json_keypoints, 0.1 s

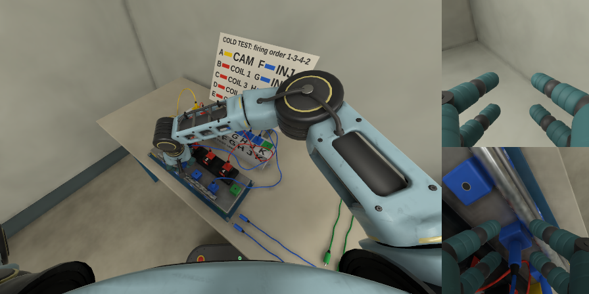R 435 141 907, 21 8 -97, -34 94 0, 26, tips 19 -22 131, 19 21 131, -19 23 131, -19 -23 131. L 497 410 1451, 65 -14 75, 61 -49 -62, 30, tips 19 23 131, 19 -24 131, -19 -24 131, -19 23 131. Base. Head -2 52. Camera 128 0 1399, 61 -2 -79, -4 -100 0
{"right": {"points": [409.1, 132.0, 1024.3, 442.6, 119.7, 907.4, 427.1, 163.3, 907.5], "thumb": [18.5, -21.5, 130.8], "index": [18.6, 20.9, 131.1], "middle": [-18.6, 22.8, 130.8], "ring": [-18.6, -22.8, 130.8]}, "left": {"points": [419.2, 426.4, 1361.1, 512.4, 397.9, 1435.4, 481.8, 422.4, 1466.4], "thumb": [18.5, 22.7, 130.9], "index": [18.6, -23.6, 131.3], "middle": [-18.6, -23.5, 131.5], "ring": [-18.6, 23.0, 131.1]}, "base": [0.0, 0.0, 0.000], "head": [-0.036, 0.909]}

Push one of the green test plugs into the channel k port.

{"right": {"points": [409.2, 132.3, 1023.6, 443.2, 118.6, 906.7, 426.7, 165.0, 906.9], "thumb": [18.5, -22.5, 130.9], "index": [18.6, 23.3, 131.3], "middle": [-18.6, 24.3, 131.4], "ring": [-18.6, -23.8, 130.8]}, "left": {"points": [419.7, 427.0, 1360.7, 513.1, 398.3, 1434.8, 482.1, 423.0, 1466.2], "thumb": [18.5, 23.2, 130.9], "index": [18.6, -24.0, 131.2], "middle": [-18.6, -23.1, 131.0], "ring": [-18.6, 23.1, 131.4]}, "head": [-0.034, 0.909]}
